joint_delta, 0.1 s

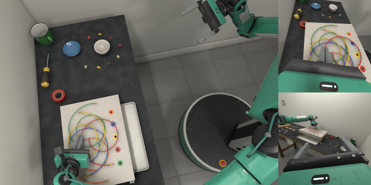R joints 28 23 -21 135 -116 57 -26, 486 -20 1075, 40 91 -7, 87 -36 34, 110. L joints 38 66 -22 70 -69 81 -68, 634 559 921, 40 -65 -64, -85 -53 0, 1. Torso joints 560. Camera 391 508 1746, 17 -27 -95, -84 -54 0

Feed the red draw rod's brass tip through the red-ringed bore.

L500500500500500500500499
